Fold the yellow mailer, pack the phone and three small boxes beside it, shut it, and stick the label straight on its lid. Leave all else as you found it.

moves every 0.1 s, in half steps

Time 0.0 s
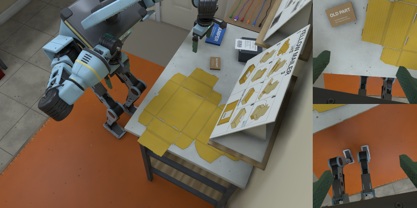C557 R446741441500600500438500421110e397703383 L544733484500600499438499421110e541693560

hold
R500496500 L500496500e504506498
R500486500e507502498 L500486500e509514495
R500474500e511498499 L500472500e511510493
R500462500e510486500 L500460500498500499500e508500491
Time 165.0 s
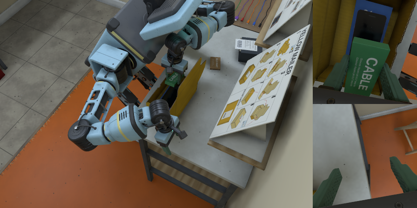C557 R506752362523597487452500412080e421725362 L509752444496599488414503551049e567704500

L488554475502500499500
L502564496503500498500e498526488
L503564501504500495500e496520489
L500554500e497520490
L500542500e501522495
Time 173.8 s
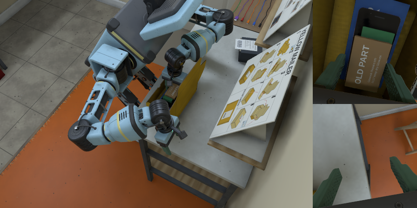C557 R506752362523597488452500412080e421725362 L510770441499599490414504551063e568713498

L500436500491500505500e506466519
L504436507494500506496
L514450545500502504500
L527466584504504502496
L544472597
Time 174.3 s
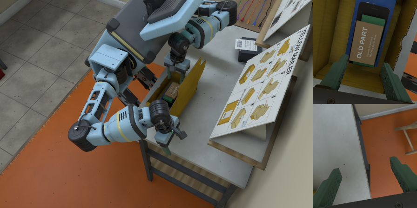C557 R506752362523597488452500412080e421725362 L513754450494599486415502552055e574707508

L558474594502500499496
L568478588e547498607
L575480584502498499500e541504612
L581486578e534512616
L587492572
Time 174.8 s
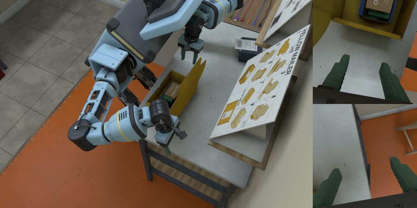C557 R506752362523597488452500412080e421725362 L529749471495599486414503551051e586708536

L593498567502500499500
L596500560503502498500
L601502553506502499500
L605500546508502498500
L607498542510502497500e492508562
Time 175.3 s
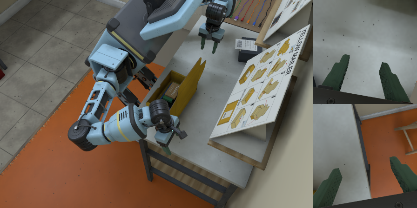C557 R506752362523597488452500412080e421725362 L557748489496599489415502553051e588716563

L608494540509502495500
L608490540509502495500
L607488542509504495500e489492534
L607484542509504495500e488480535
L600484542509502495500e486470529
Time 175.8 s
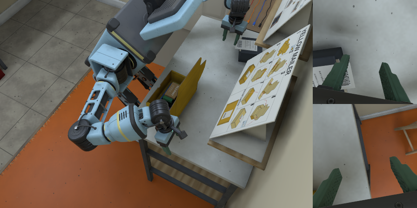C557 R506752362523597488452500412080e421725362 L586745501499600497417500555051e585715575

L562490527e490474515
L524496509
hold
hold
hold
hold
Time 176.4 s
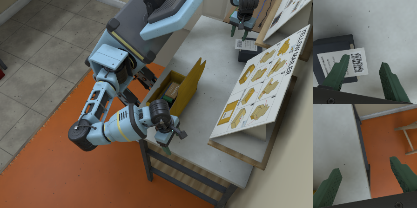C557 R506752362523597488452500412080e421725362 L594744504500600500417500555051e584711577

hold
L501498497
hold
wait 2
B497498499
B489493498
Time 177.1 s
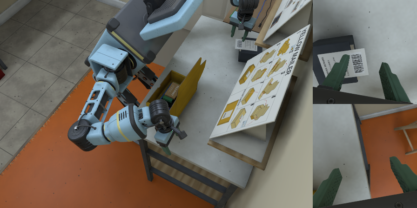C557 R505752362522597488452500412080e420725362 L594744504500600500417500555051e584711576

B478486495
B466479492
B457473490
B451469489
B448467489
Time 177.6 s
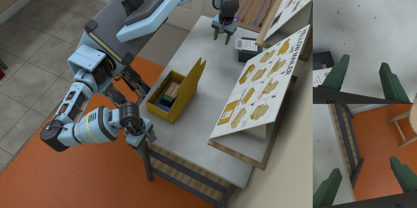C557 R475752359522597487449500414080e394725362 L568744498500600500419500558051e564711572

L498500501 B448468489
B452470489
B458473490
B466479492
B477486495
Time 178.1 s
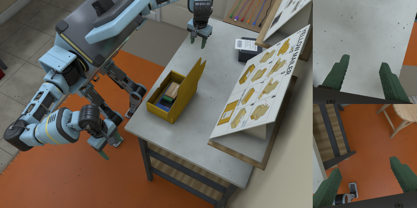C557 R442752358522597486446500416080e360725364 L540744494500600500421500561051e537711567

B489493497
hold
hold
hold
hold
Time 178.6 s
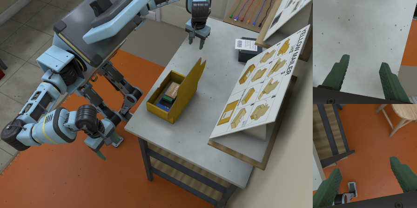C557 R441752358522597486446500416080e356725364 L539744493500600500421500561051e535711567

hold
hold
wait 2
R500502500
Re498494501 L500502500e499496503
Re497488502 Le499492503
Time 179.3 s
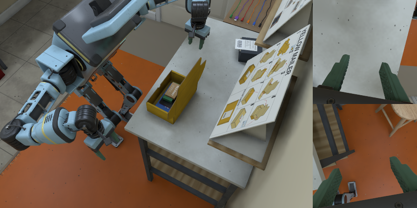C557 R441752358522597486446500416080e356725364 L539744493500600500421500561051e534711567

Re495484503 Le498488504
Re492480503 Le498486504
Re492478503 Le498484504
Re493476504 L500502500e498482504
R500504500e493476504 Le498482504
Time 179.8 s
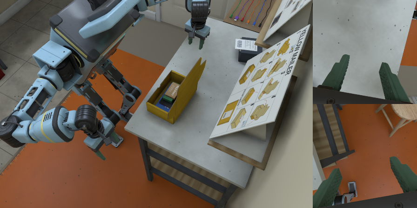C557 R441752358522597486446500416080e354719365 L539744493500600500421500561051e534707568

Re493474504 Le498482504
Re495474503 Le498482504
Re495474503 L498502501e498480504
Re495474503 Le498480504
Re495472503 Le498478504
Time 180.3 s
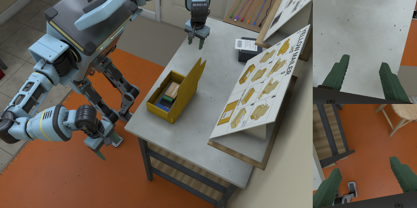C557 R441752358522597486446500416080e353712366 L539744493500600500421500561051e533702569

Re497470502 Le497478502
R502500499e498472504 Le495478503
Re498470504 Le497476502
Re498464504 Le494470502
Re498458504 Le494466502
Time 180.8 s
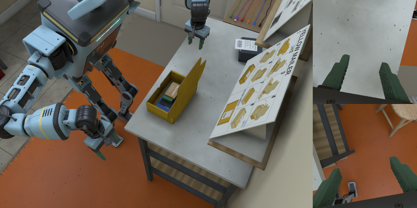C557 R441752358522597486446500416080e352704367 L539744493500600500421500561051e532695570

Re499460503 Le493466500
Re499464503 Le493470500
R500500500e501466504 L500498500e493470500
Re501466504 Le492470498
R499498498e502472503 Le493476500
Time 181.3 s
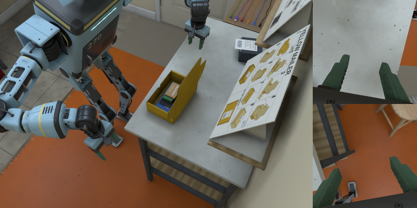C557 R441752358522597486446500416080e352694368 L539744493500600500421500561051e530687569

Re501482502 L498500501e496484501
R500498500e501490502 L498498501e496490501
Re501494502 Le497492499
hold
hold
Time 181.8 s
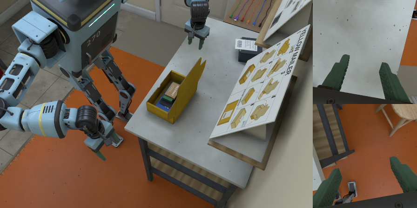C557 R441752358521597486446500416080e352691368 L539745493500600500421500561051e529684569

hold
hold
hold
R536482517500476500496 L520480465480498513496
R571464534500450500500 L541462429460494530500
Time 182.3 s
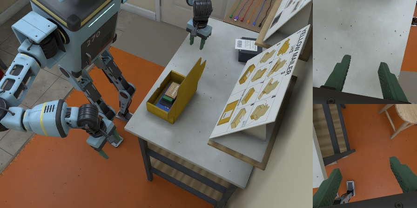C557 R445750361523597489457500410076e354691368 L541741488494599490420501560047e529684569

R590456541500440500496 L551454415451492535496
R587458540500440500496 L547456413451492535500
R586458541500440500500 L532458404455494530496
R583458541500440500496e585486494 L515466401462494526500e506518445
R583458541500438500500e587482500 L499496426475496517496e504516459
